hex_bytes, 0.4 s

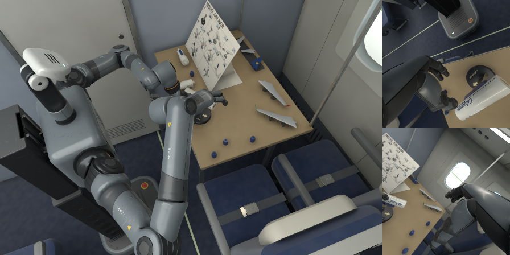R 6 722 545, 23 95 20, 74 -31 59, 96, tips 17 -13 122, 29 106 123, 6 107 125, -18 107 121. L -66 909 710, 67 69 27, 42 -65 63, 58, tips 17 -9 123, 27 -84 125, 6 -84 124, -13 -40 67. Base. Camera 1939, -5 84 55, 100 6 0

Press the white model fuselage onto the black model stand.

800800800800800800000800800800800800800800800800800800800878A13890CF17ED5F2639800800800800800800800800800800800800800800800
